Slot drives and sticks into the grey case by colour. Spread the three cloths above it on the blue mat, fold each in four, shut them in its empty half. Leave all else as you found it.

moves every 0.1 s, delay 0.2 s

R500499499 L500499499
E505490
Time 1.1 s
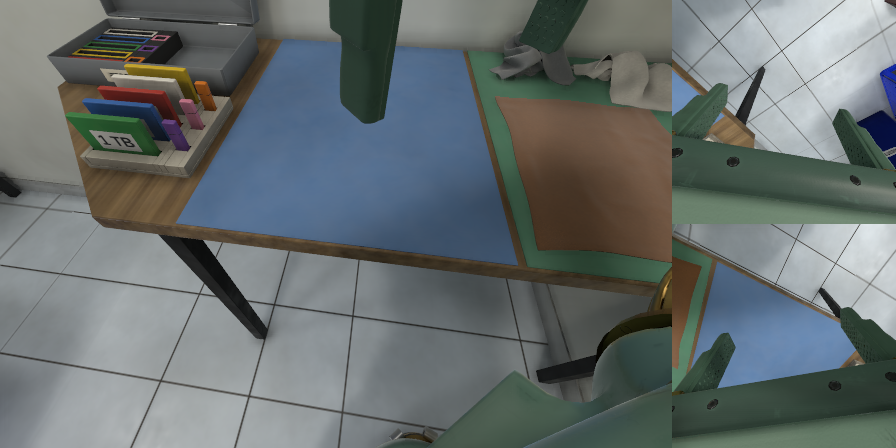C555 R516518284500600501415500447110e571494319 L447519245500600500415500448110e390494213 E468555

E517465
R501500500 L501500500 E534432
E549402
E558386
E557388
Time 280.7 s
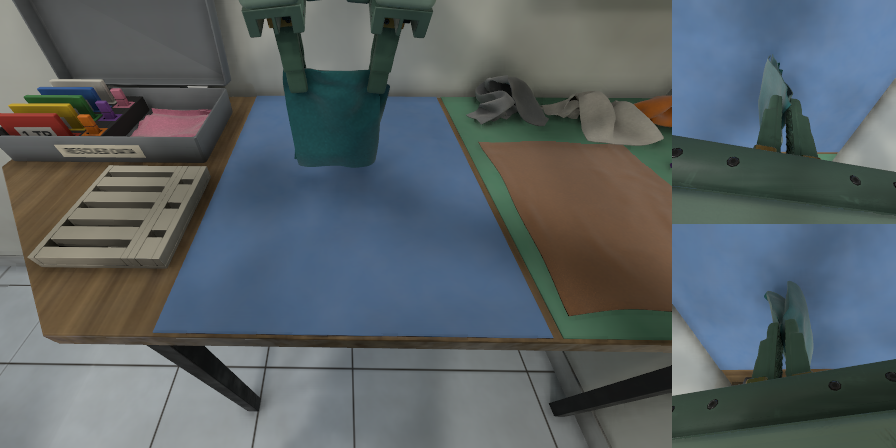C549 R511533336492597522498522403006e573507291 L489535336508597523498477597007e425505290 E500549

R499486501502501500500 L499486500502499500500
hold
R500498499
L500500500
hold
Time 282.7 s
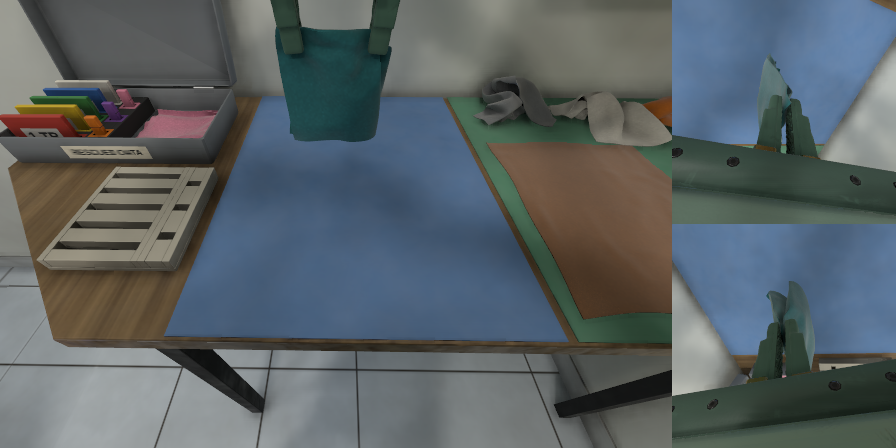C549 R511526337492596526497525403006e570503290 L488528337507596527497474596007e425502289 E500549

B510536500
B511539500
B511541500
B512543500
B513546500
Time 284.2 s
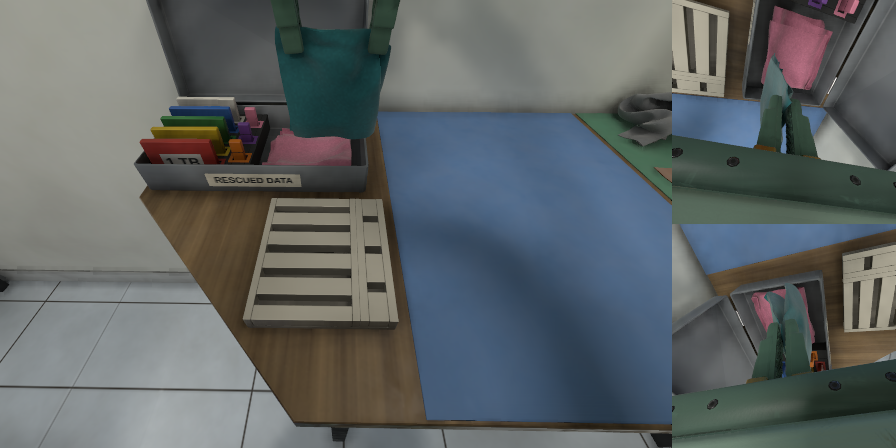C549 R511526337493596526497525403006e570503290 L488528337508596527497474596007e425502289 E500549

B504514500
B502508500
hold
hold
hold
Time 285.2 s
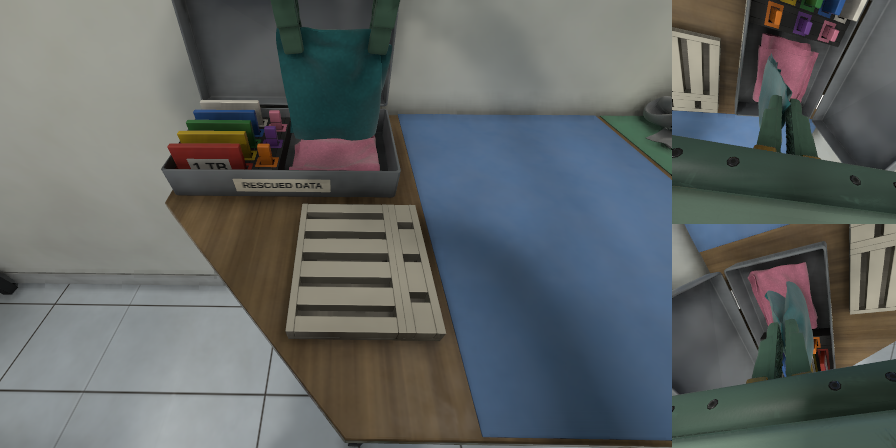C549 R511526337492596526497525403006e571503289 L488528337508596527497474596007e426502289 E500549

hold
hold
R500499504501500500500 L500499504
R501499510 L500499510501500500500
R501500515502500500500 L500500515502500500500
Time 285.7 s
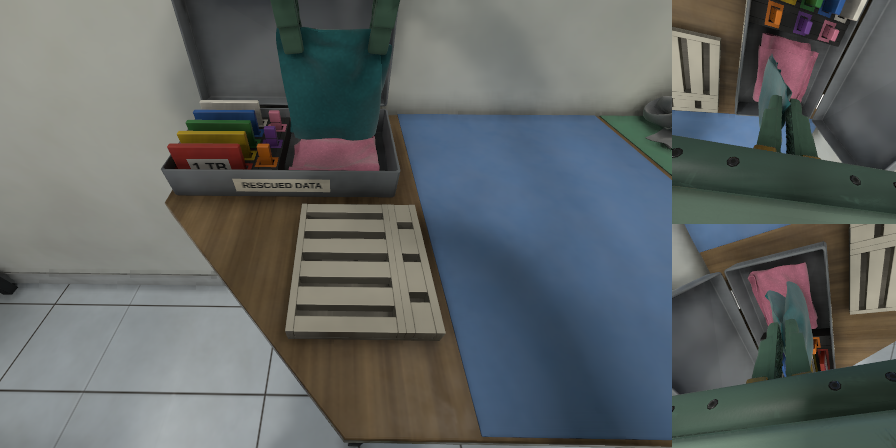C549 R511526337492596526497526403006e571503289 L488528337508596527497474596007e427502289 E500549

R501500518503500500500 L500500518503500500500
R501500519503500500500 L500500519503500500500
R501501519503500500500 L501500519503500500500
R501501518503500500500 L501500519503499500500
R501501518503500500500 L500501518503500499500
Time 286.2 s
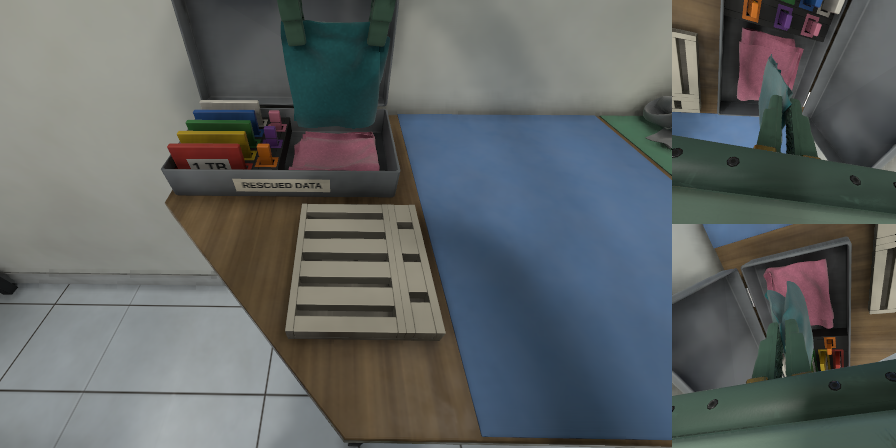C549 R511526347492595529497529404006e567504290 L489528347508595530497470595007e432503290 E500549

R501501518503500500500 L500501518503500499500
R500501517503500500500 L500501518503500500500
R501502517504500500500 L500502517503500500500
R500503517504500500500 L500503517503500500500
R500505518 L499504518503499500500
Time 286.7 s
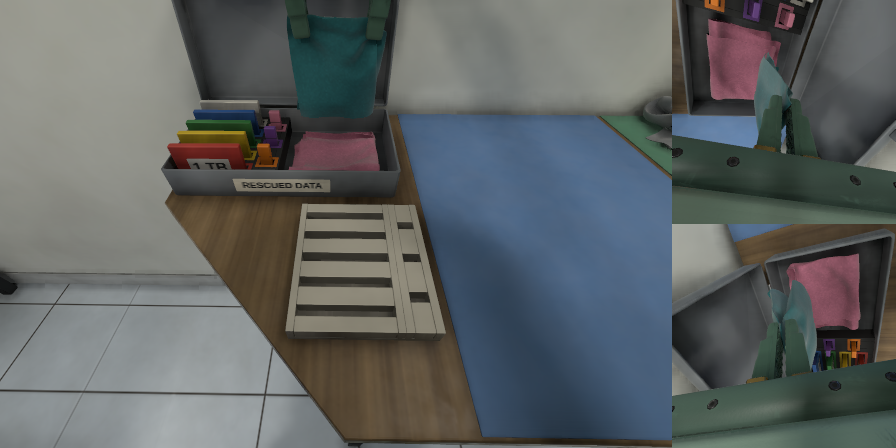C549 R511528357492594534497533406006e562506291 L489529357508594534497466594007e437505291 E500549

R501506518502500500500 L499506518503499500500
R500509516503500500500 L500509517
R500511514503501500500 L500511515502500500500
R501514509 L500514509502500500500
R500515504501500500500 L500515504
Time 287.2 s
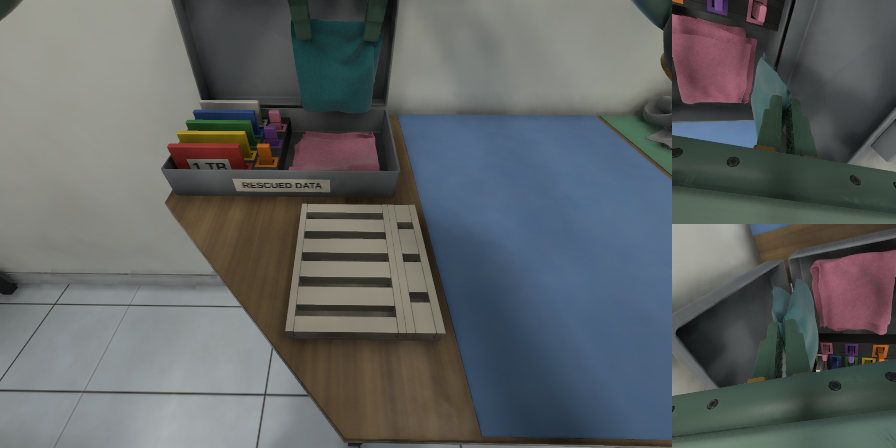C549 R511532367492592538497538407006e556510293 L489534367508592538496463593007e444508293 E500549

R500515498 L500514498
R500513492 L500513492
R500511486 L499512486
R500511482 L499511482
R500511483 L500511483
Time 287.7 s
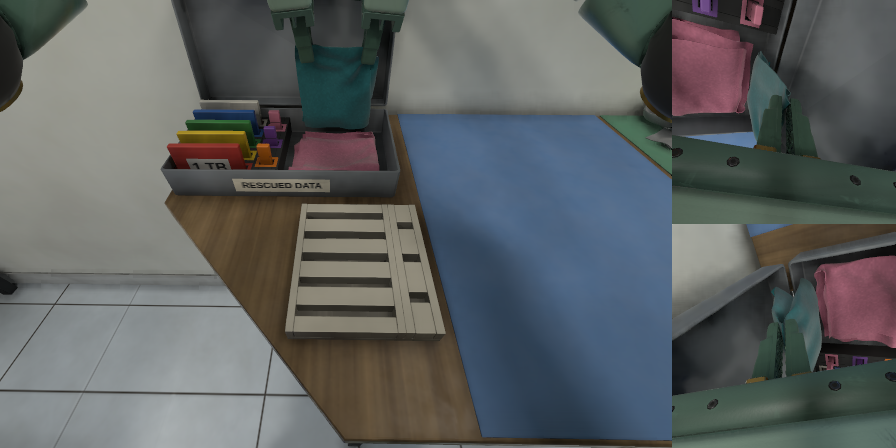C549 R511540366492592539497539408006e563515294 L489542367508592539496461592007e436513294 E500549

R500511484500500500500 L500511485500500500500
R500512485 L499512485
R500512485500500500500 L500512485500500500500
R500512485500500500500 L500512486
R501512485 L500512486500500501500
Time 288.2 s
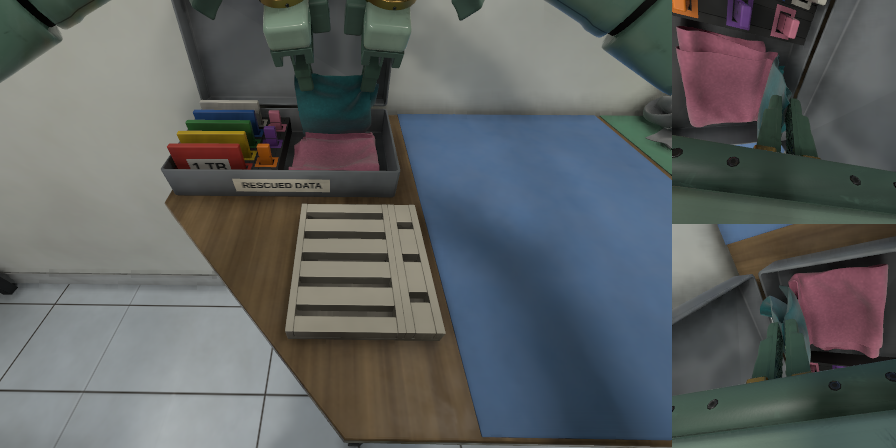C549 R511547358492591540497540408006e572519295 L489549358508591540496460592007e428517295 E500549

R500512486500500500500 L500513485
R500512486 L500512485500500500500
R500512485 L500512486
R500512485 L499512486
R500512485 L500512485
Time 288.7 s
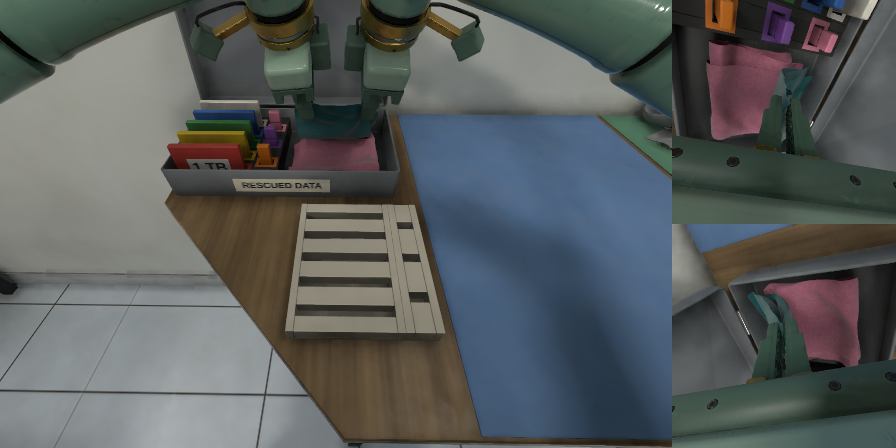C549 R511554350492591540497540409006e578523295 L489556351508591541496459591007e422521295 E500549

R500511485 L500512485
R500512485500500500500 L500512485
R500513486 L500513486
R501512487 L500512487
R500510488 L500510489
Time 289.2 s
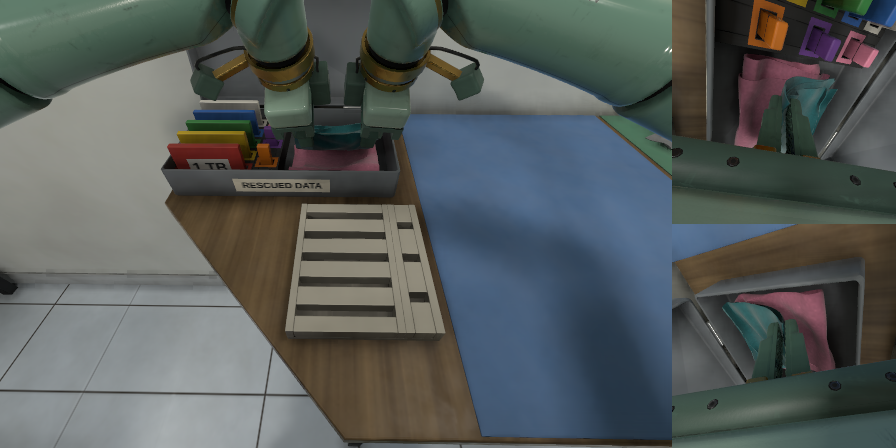C549 R511561343492591541497541409006e582528294 L489563343508591541496459591007e418525294 E500549

R500508491 L500508492
R500506494 L499506494
hold
L500500498
hold
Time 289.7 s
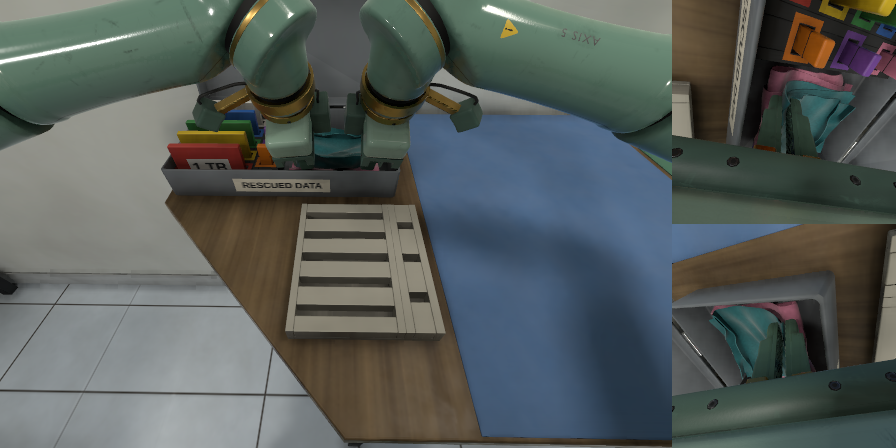C549 R511566338492591541496540409006e583530294 L489568339508591541496460591007e416527294 E500549

hold
hold
hold
hold
L499499499
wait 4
R500499499500500500512 L500499500500500500511
hold
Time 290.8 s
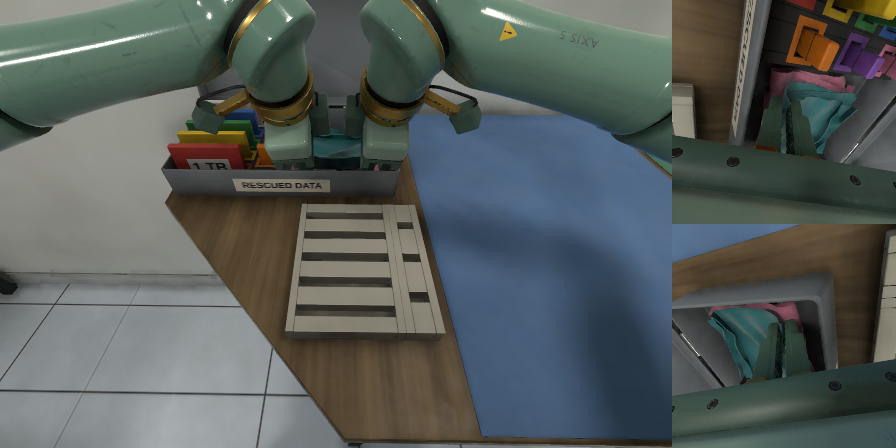C549 R511566338492591540497540409006e583530294 L489568338508591540496460591007e416528294 E500549

L500499499
hold
hold
R501497499 L500497498
R501494497 L500494497
R501490495500500500503 L499490495501500500503
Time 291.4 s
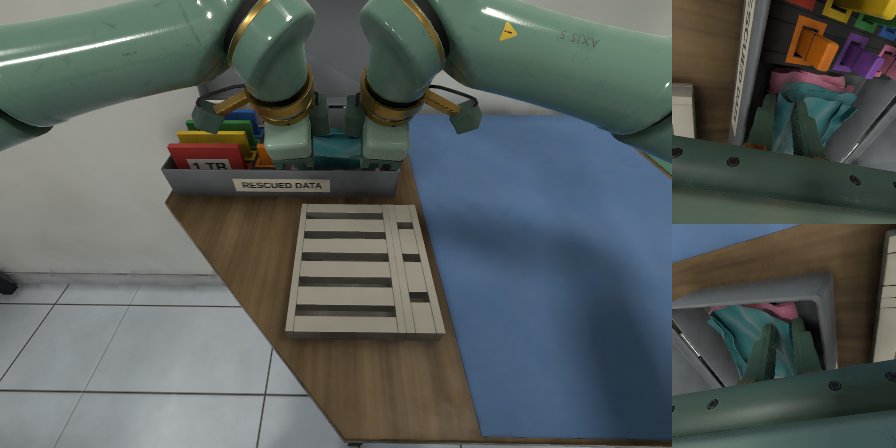C549 R512566338492591540497540408018e584530294 L489568338508591540496460592018e416527294 E500549

R501486493 L499486493
R501481491 L498481491
R503477491501499500500 L497478490
R506475493501497501500 L494475492501503499500
R510472495502494502500 L491472493502506498500
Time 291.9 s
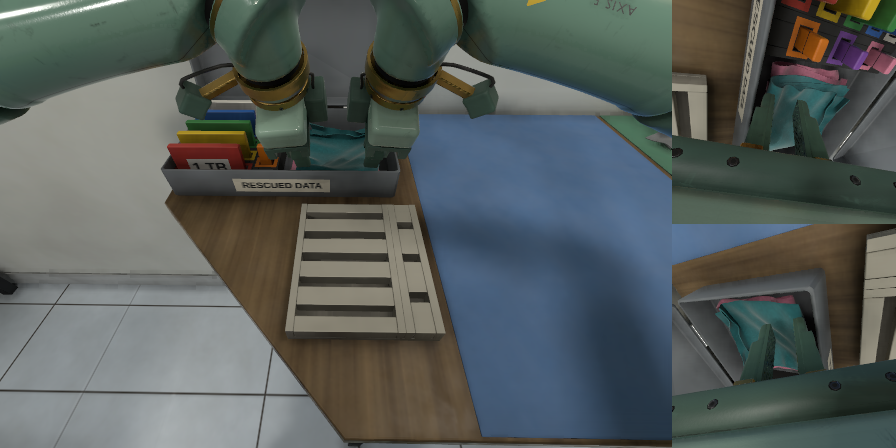C549 R513558334492591541497541409021e585525293 L488559335508591541496459591021e415522293 E500549

R513465495503492503500 L487466494503508498500
R515461494503491503500 L486462493503510497500
R513464495504490503500 L487466493504510497500
R509472497504489501500 L489473496505510499500
R507477498505488498500 L491478498506512502500
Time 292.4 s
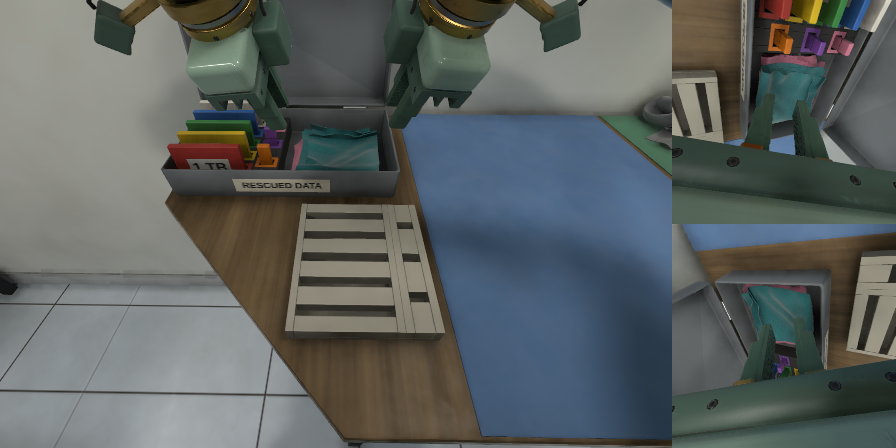C549 R519540332481588544509546412021e594519288 L481542332519587544508453588021e405517288 E500549

R506480499506487497500 L491481499508513504500
R505483499506487496500 L492484499509513505500
R505485500506487496500 L493486499509513506500
R504486499506487496500 L494487499509513505500
R504488499506489496500 L495489499507511504500
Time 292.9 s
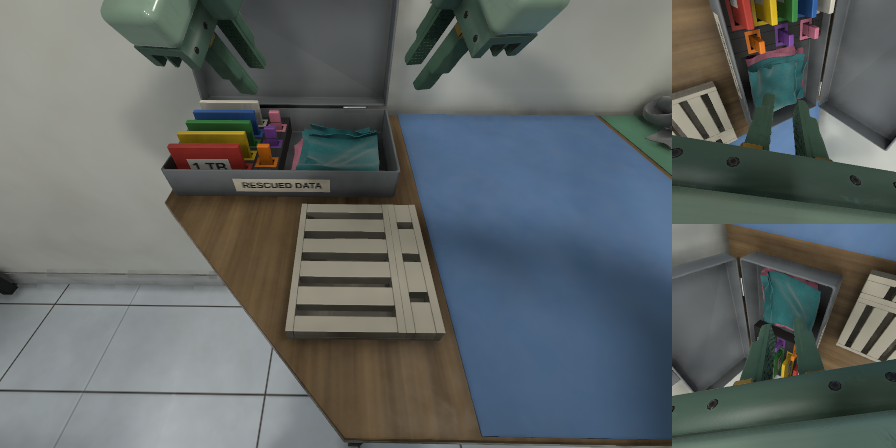C549 R523529331474584547532554422021e598515284 L476532331524582552532443576021e399513283 E500549

R502494499503494498500 L497494499504506502500
hold
hold
L500499499
hold
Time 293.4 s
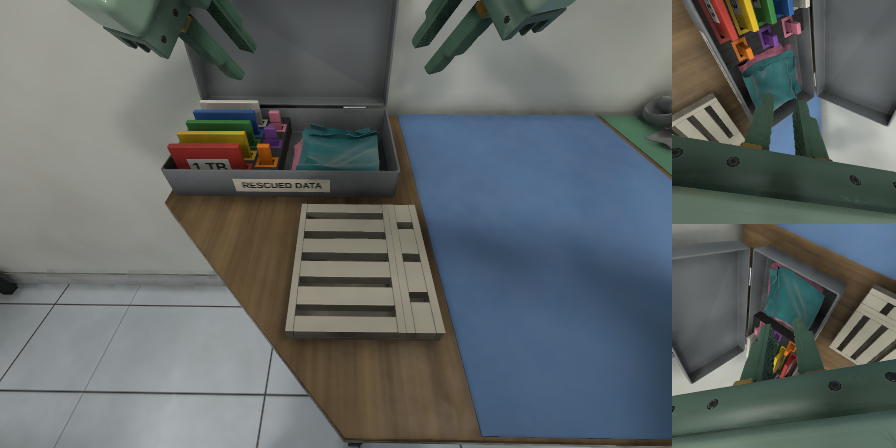C549 R524527331472583549542556429021e600514283 L475529331527579555542439568021e397513281 E500549

R500499499
R499499499
hold
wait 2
R502495499503494498503 L497495500504505503503
R504490499505489497500 L494491500507511505500
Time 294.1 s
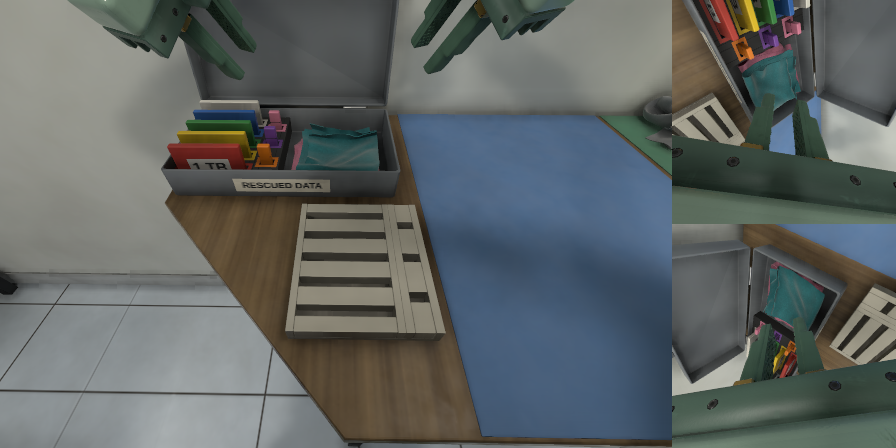C549 R523527331472583549542556429021e599514283 L475529331527579554542439568021e397513281 E500549

R504488498506487496500 L494489499509513505500
R503490499507487496500 L495489499509513505500
R503491499507487496500 L495490499509513505500
R503491499506487496500 L496491499509513505500
R502491499506487496500 L496492499509513505500
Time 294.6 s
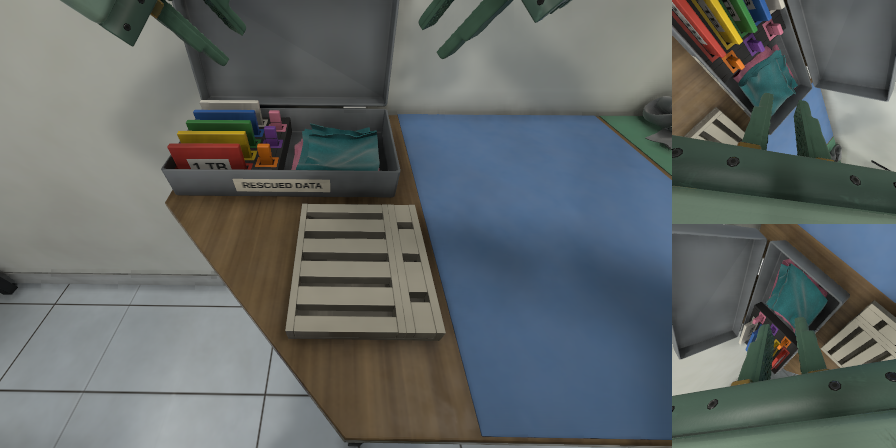C549 R525522331466579551561560448024e603513281 L472524331533573560561435546024e392514278 E500549

R503491499506487496500 L496491499509513505500
R503491498506487496500 L496491499509513505500
R502491499507487496500 L497492499508513505500
R501491499506487496500 L497492499508513504500
R501491499506487496500 L497491499509513504500
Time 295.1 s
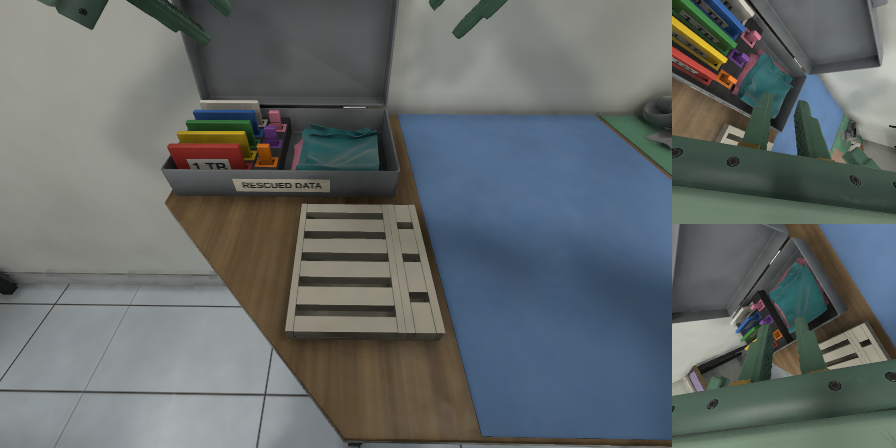C549 R527517331460576551576559472024e605513279 L470520331541567562575437518024e387516275 E500549

R501491498507487496500 L497491499509513505500
R501490498507487496500 L497491499509513505500
R501490499506486496500 L498490499509513505500
R501489499506487496500 L498490499509513505500
R501488499506487496500 L498489498509513505500
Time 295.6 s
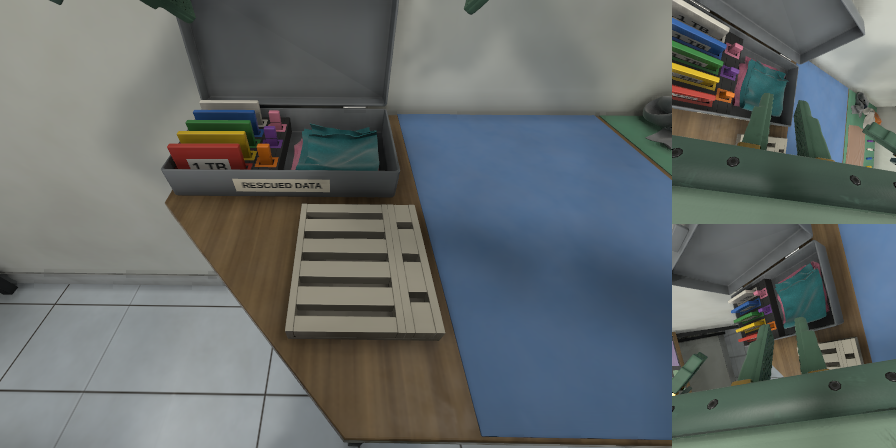C549 R527512330453574549584554500024e607513277 L469515331551561561582444488024e384518272 E500549

R500487499506487496500 L497488498509513505500
R500486498506487496500 L497487498508513504500
R500485498507488496500 L498486499509512504500
R501483499509491495500 L497484499512509503500
R501482500510493495500 L497483500515505500500
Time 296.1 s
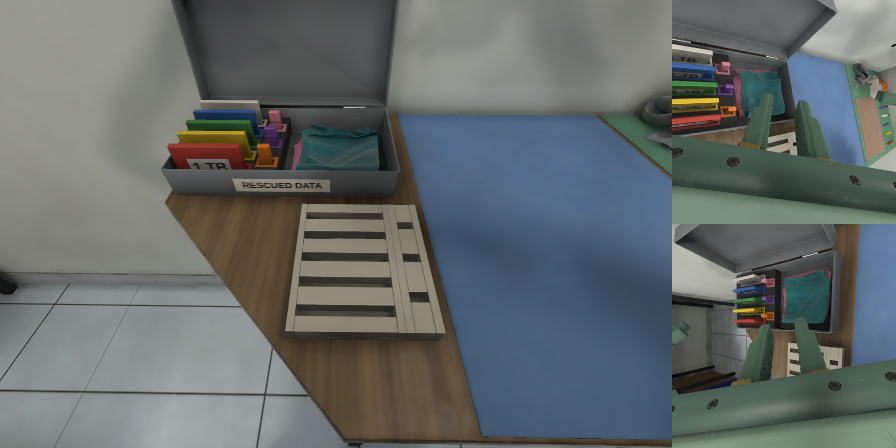C549 R527505330447572545585545527024e606510277 L467509331560556557580456459024e382519271 E500549

R501480500510494495500 L497481501516502499500
R501478501510495495500 L497480501517502499500
R501477500510495495500 L497479501517502499500
R501475500511495494500 L497477501516502499500
R501474501511495494500 L498476501516503499500
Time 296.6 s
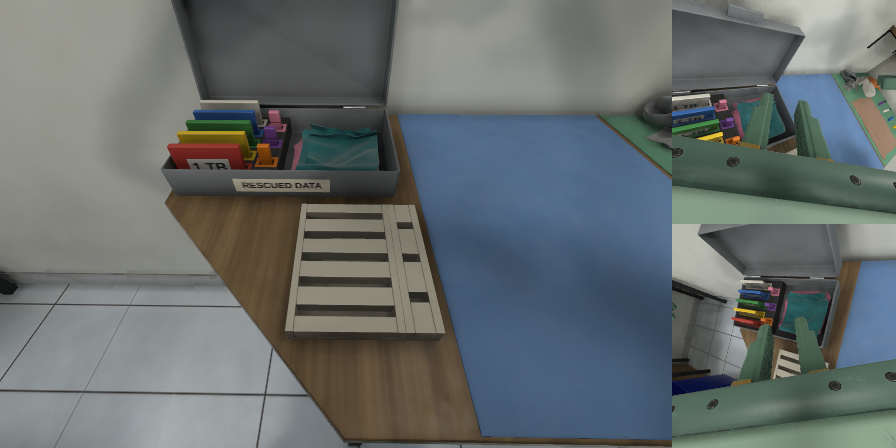C549 R528494330449568553585530544024e604504275 L466499332564537567577471443024e379521268 E500549

R501474501511495495500 L498476500517503499500e495504495
R501473500511495495500 L497475501517502498500e495504495
R501472499510495495500 L497474500516502498500e497503497
R500473500509495496500 L498476500515502499500
R500476501509495496500 L498479500514502499500
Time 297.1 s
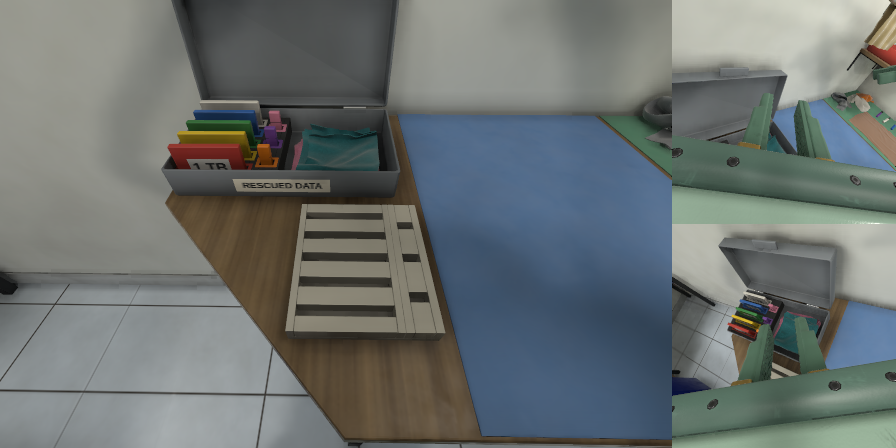C549 R528480331450562561582511557024e601497273 L464486332568514572573489433024e377523266 E500549

R500481500507497497500 L499484500511502499500
R500485499505498498500 L499488500508501500500
R500492499503499499500 L500493499
hold
L500499499
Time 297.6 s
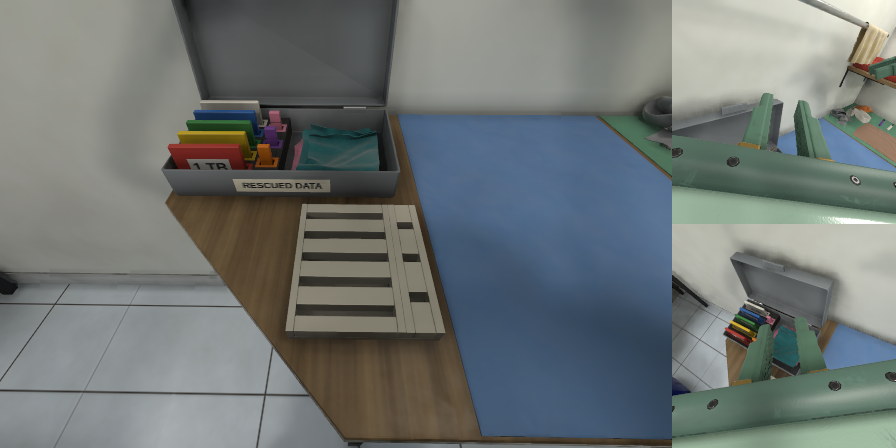C549 R528471331449557564579500562024e598493271 L464478333570501572572501430024e377524266 E500549

hold
hold
B500496500
B500487500
B499478500
B499469500
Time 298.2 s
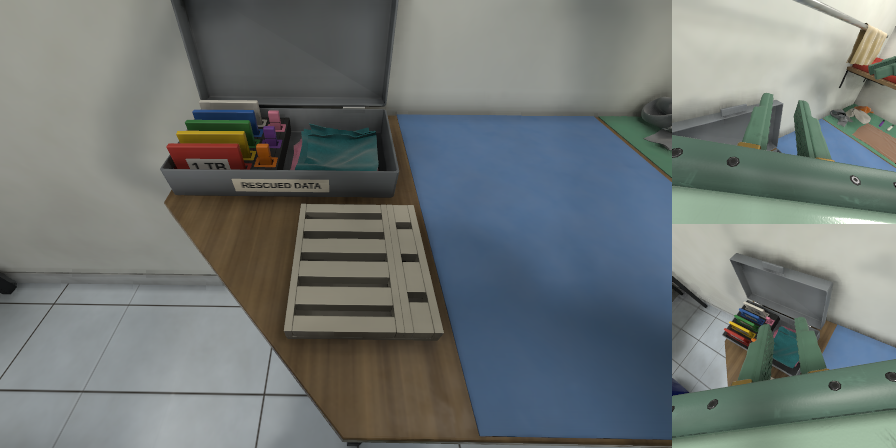C549 R528471331450557564579500562024e599493271 L464478333570500571571500430024e378524266 E500549

B499461501
B499453501
B499447500
B498442500
B498438501
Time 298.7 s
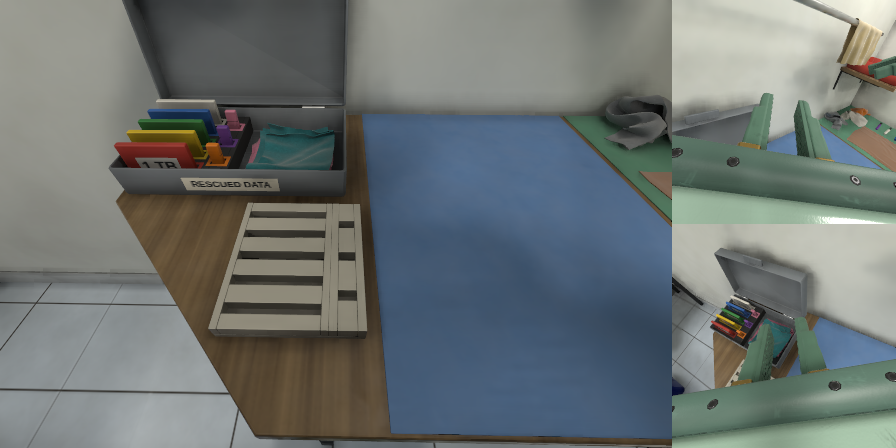C549 R528471331449557565579500562024e599493271 L464478333570501571571500430024e377524266 E500549

B498434501
B498431501
B499431500
L500499499 B499432500
B498436501
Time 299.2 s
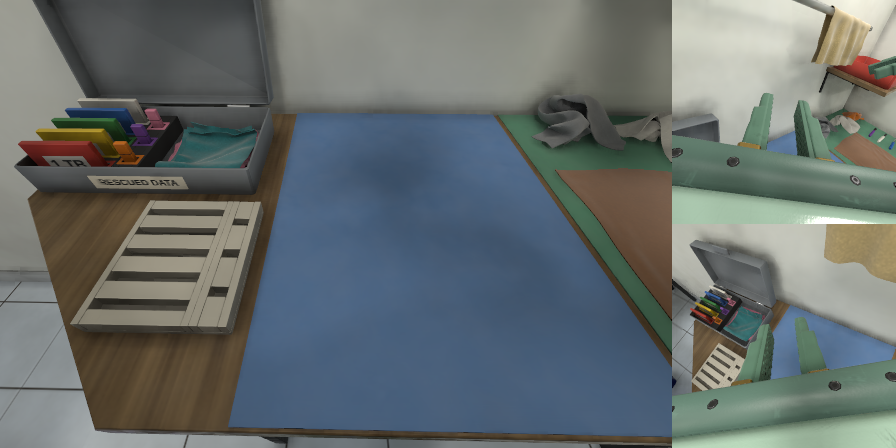C549 R528471331449557565579500562024e599493272 L464478333570501571571501430024e377524267 E500549

B498439501
B498443500
B499449500
B499456501
B499464501
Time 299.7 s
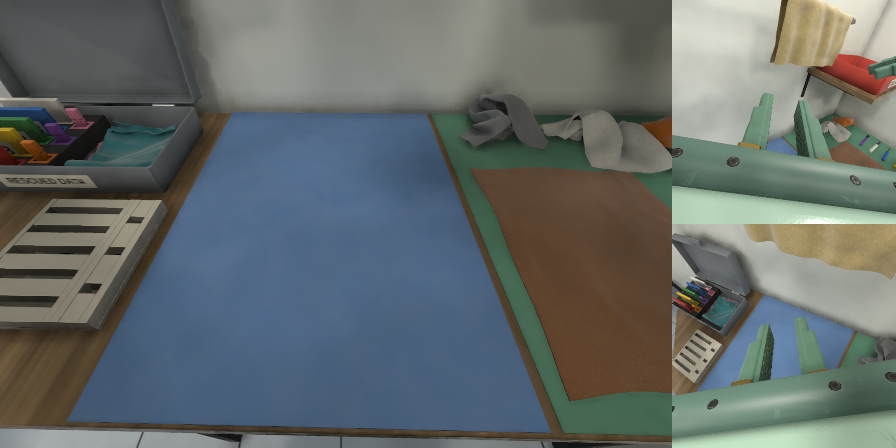C549 R528471331449557564579500562024e598493272 L464478333570501572572501430024e377524267 E500549

B499472500
B499481500
B500490500
hold
hold
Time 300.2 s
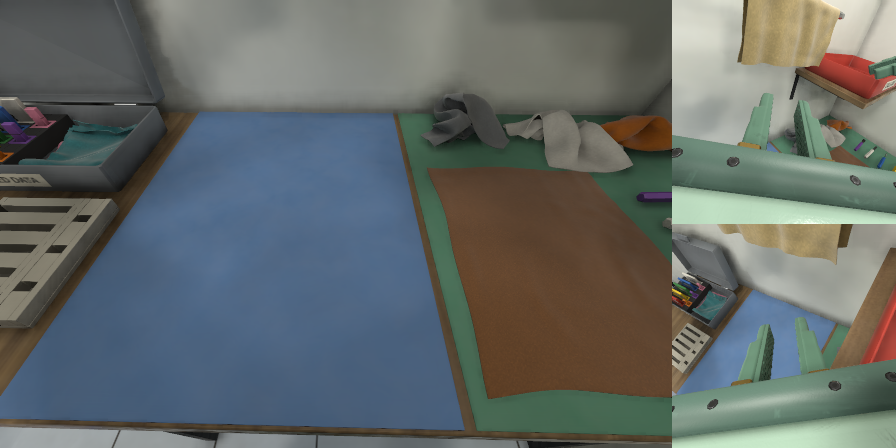C549 R528471331449557564579500562024e598493272 L464478333570501572572501430024e377524267 E500549

hold
hold
hold
hold
E500497
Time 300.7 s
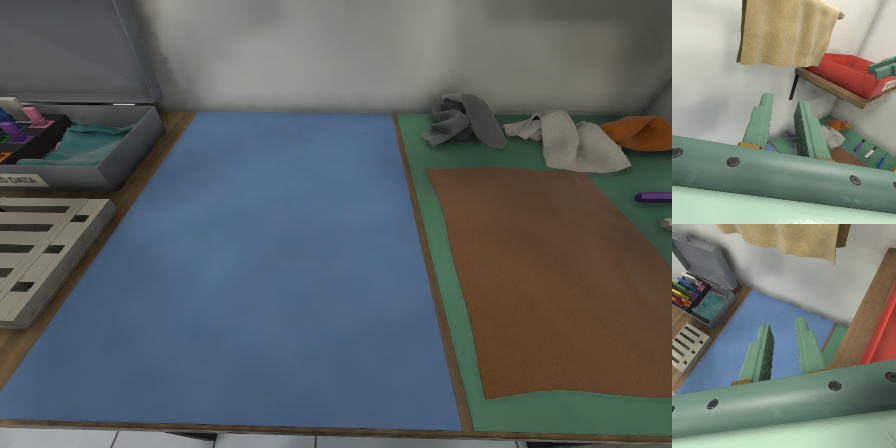C549 R528471331449557564579500562024e599493271 L464478333570501572572500430024e377524266 E500549

E500480
E500451
E500417
E500388
E500370
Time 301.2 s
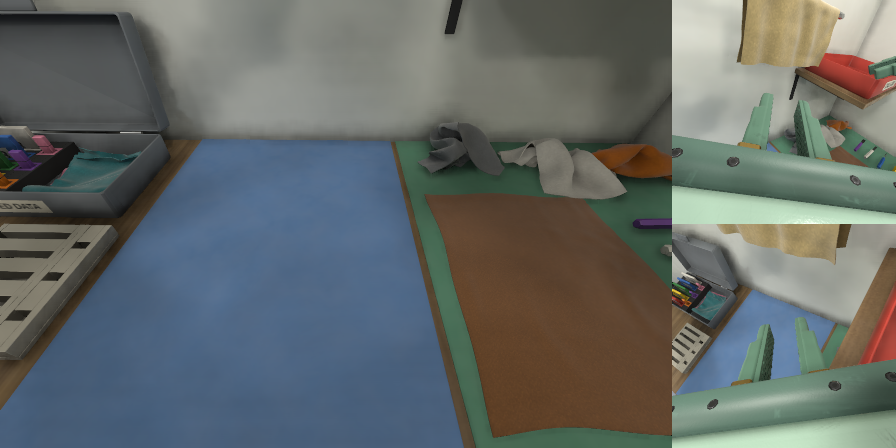C539 R528475329449557564579500562024e599497270 L464482331570501572572500430024e377528265 E500539

E500367
E500378
E500403
E500438
hold
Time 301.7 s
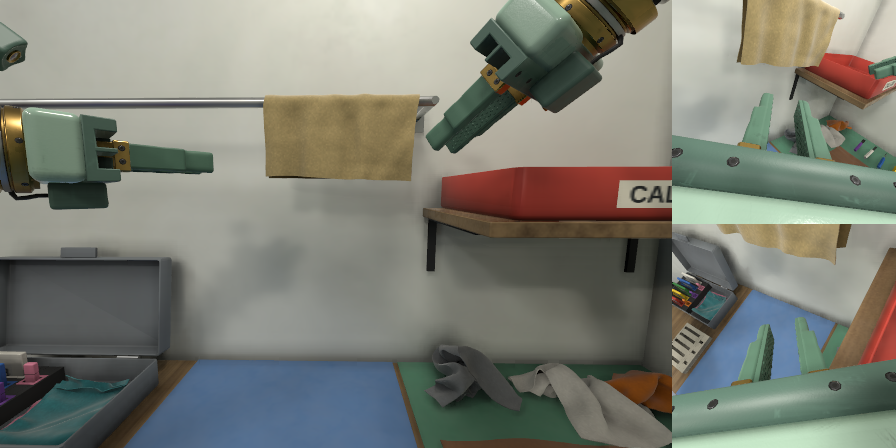C501 R528490329449557564579500562024e599512269 L464497330570501572572500430024e377543264 E500501

hold
hold
hold
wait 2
R501499507 L501499506
R502499515500501500500 L503499515
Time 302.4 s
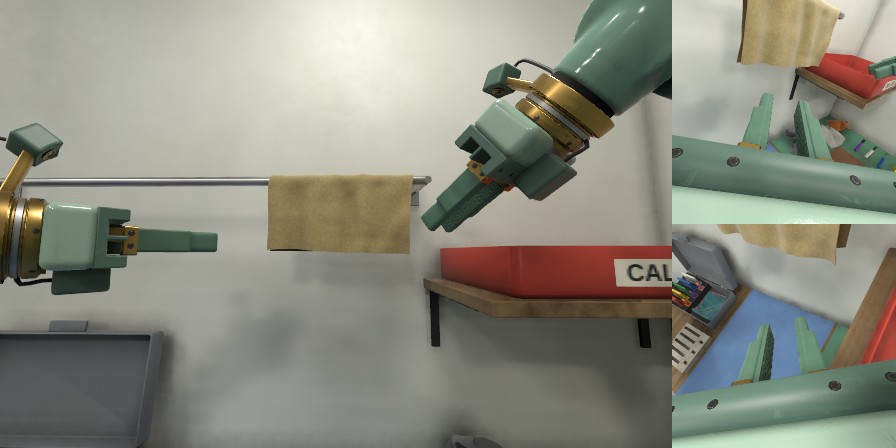C494 R528492330449557564579500562024e598514270 L464499331570501572572500430024e377545265 E500494

R502501523499502499500 L504500524
R503500529499503499500 L504499529
R503499531500503499500 L505499531500501499500
R503500531500503499500 L505499530
R503500531499503499500 L504498530
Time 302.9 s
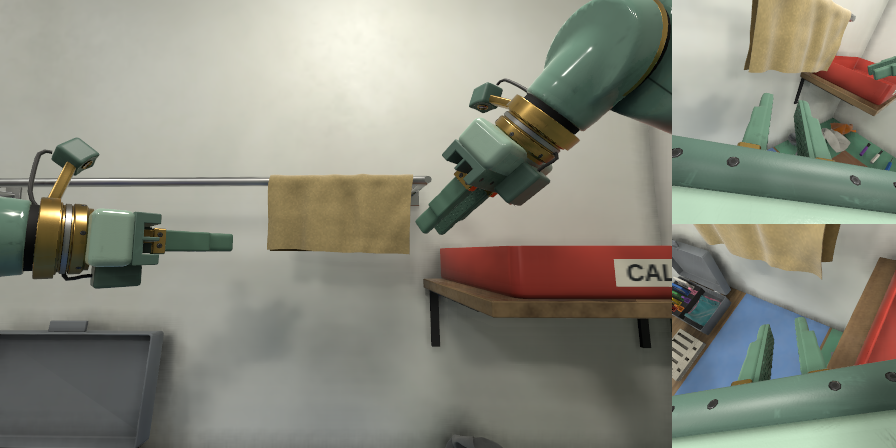C494 R529492341452559565580500560024e592513274 L465499343570501571571500430024e384545272 E500494

R503499530 L504498529
R503499523500502500500 L504499522
R502499515 L503499514
R501498506 L501498506
hold
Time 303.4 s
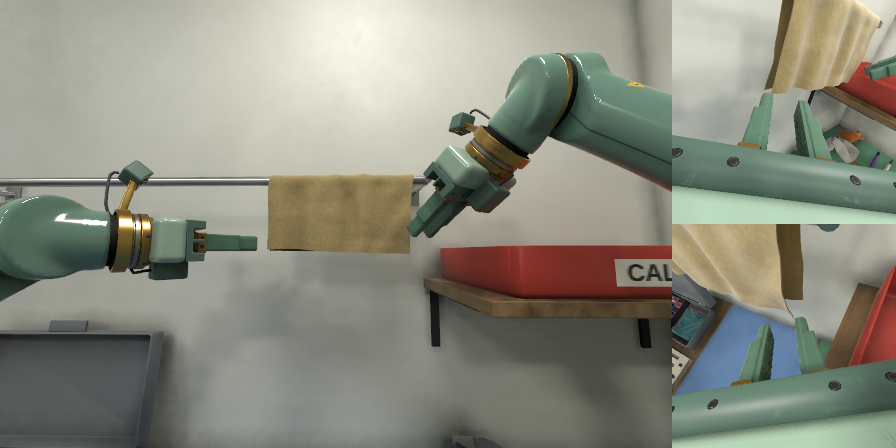C494 R531493357455560565582501557024e580511277 L468499358571501571571500429024e392545279 E500494

hold
hold
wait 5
R499501500 L502499501
R496504502 L505499504
R494506504 L507500507
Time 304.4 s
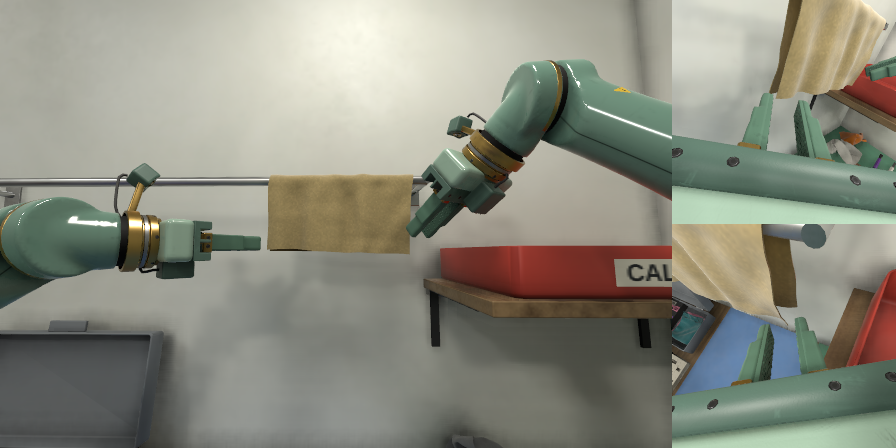C494 R531493358455560566583500556024e580511277 L468499359570500571571500430024e392545280 E500494

R493508506 L508500509
R493508506 L509500509
R493508507 L510499509
R494507508 L510499509
R495507508 L509499509
